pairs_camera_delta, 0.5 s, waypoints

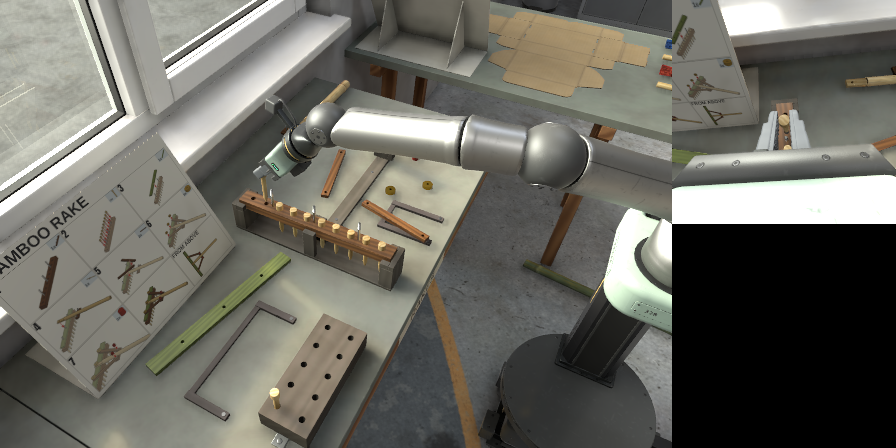R -149 -112 1075, -61 26 75, 48 -63 61, 14. Camera 878, 0 -69 -72

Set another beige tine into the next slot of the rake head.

position x=-1 y=+28 z=+27 rotation rx=+0.0 ry=+0.0 rz=-0.1 grip=-14
